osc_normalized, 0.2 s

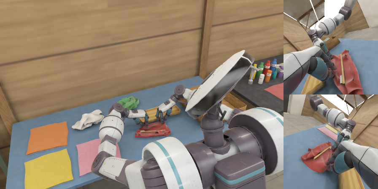R 791 -161 839, -1 20 -98, 4 98 20, 0, tips 20 50 154, 31 64 155, 6 62 154. L 802 -31 843, 0 -38 -93, 9 92 -38, 0, tips 20 -49 153, 35 -61 154, 3 -61 154. Base. Camera -342 420 1898, 78 -30 -55, -38 -92 -4

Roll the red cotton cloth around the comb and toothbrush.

[0.000, 0.000, 0.000, 0.000, 0.000, 0.000, 1.00, 0.000, 0.000, 0.000, 0.000, 0.000, 0.000, 0.000, 0.000, 0.000, 0.000, 0.000, 0.000, 0.000, 0.000, 0.000, 1.00, 0.000, 0.000, 0.000, 0.000, 0.000, 0.000, 0.000, 0.000, 0.000, 0.000, 0.000, 0.000]
